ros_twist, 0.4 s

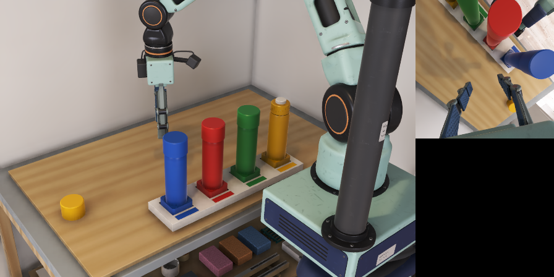R 503 123 198, 0 0 -100, -87 50 0, 72. Base. Camera -491 762 864, 67 -53 -52, -61 -79 1

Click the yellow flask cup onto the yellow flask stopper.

twist: {linear: {x: 0.041, y: 0.255, z: -0.105}, angular: {x: 0.01, y: 0.01, z: 0.73}}
gripper: {position: 0.072}
cmd_vel: {linear: {x: 0.000, y: 0.000}, angular: {z: 0.000}}
